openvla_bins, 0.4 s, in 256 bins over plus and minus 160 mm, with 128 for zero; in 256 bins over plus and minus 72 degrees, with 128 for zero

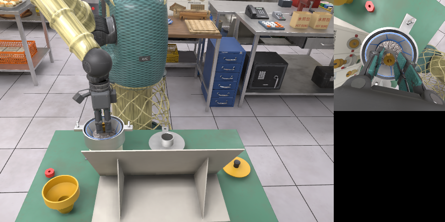R -220 45 908, -6 82 57, -22 -57 79, 37. Camera 728, 5 -82 -57

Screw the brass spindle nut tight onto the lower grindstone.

128 128 128 133 56 78 84
